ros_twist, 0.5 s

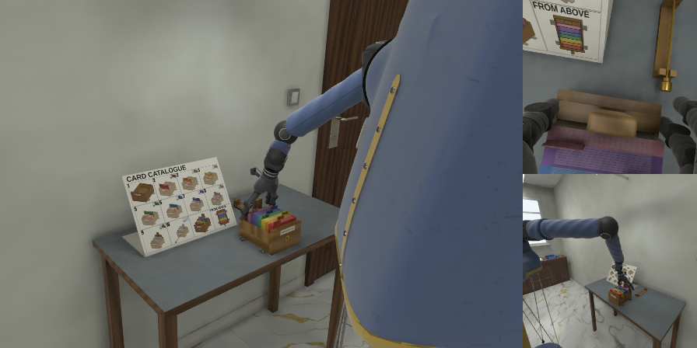R 401 -890 104, 27 -23 -93, -59 -81 3, 128, tips 0 -73 180, 15 86 178, -15 70 182. Base. Camera 256 607 788, 8 -94 -33, -99 -10 5

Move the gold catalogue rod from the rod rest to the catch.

twist: {linear: {x: 0.000, y: 0.001, z: -0.001}, angular: {x: 0.00, y: 0.00, z: 0.00}}
gripper: {position: 0.152}
thumb: {thumb_x: 0.000, thumb_y: -0.038, thumb_z: -0.008}
index: {index_x: 0.000, index_y: 0.004, index_z: 0.001}
middle: {middle_x: 0.000, middle_y: 0.043, middle_z: -0.010}
cmd_vel: {linear: {x: 0.000, y: 0.000}, angular: {z: 0.000}}
